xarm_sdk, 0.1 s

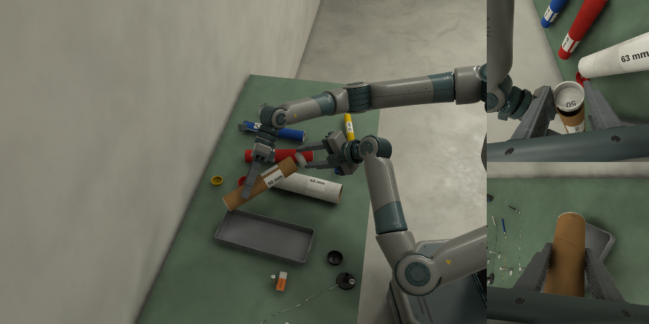R 889 -27 127, 42 64 -64, 6 -73 -68, 52. L 690 -104 194, 65 -51 -56, -42 37 -83, 52. Base. Camera 845 881 1208, 3 -70 -72, -100 3 -7
right.set_servo_cartesian([889.1, -27.0, 127.1, -133.2, -20.1, -15.5])
right.set_gripper_position(347)
left.set_servo_cartesian([689.6, -103.7, 194.3, -124.0, 1.5, -129.2])
left.set_gripper_position(348)
base.move(0.0, 0.0, 0.0)

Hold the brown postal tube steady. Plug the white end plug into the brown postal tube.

right.set_servo_cartesian([889.1, -26.9, 126.9, -133.3, -20.0, -15.4])
right.set_gripper_position(282)
left.set_servo_cartesian([703.0, -99.2, 190.1, -123.8, 1.2, -129.3])
left.set_gripper_position(282)
base.move(0.1, 0.0, 0.0)
